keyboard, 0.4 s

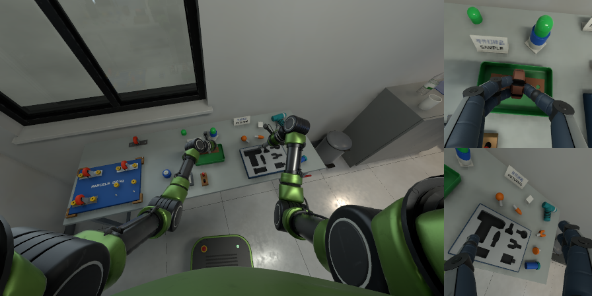R 257 718 533, 3 78 63, 66 -48 57, 126, tips 0 -75 146, 12 74 147, -12 74 147. L -85 874 568, -9 86 49, 98 0 19, 14, tips 0 15 145, 12 -16 146, -12 -17 146. Base. Camera 988, 0 84 54, 100 0 0

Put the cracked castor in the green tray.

L> f36 s6 q2 j1 x14
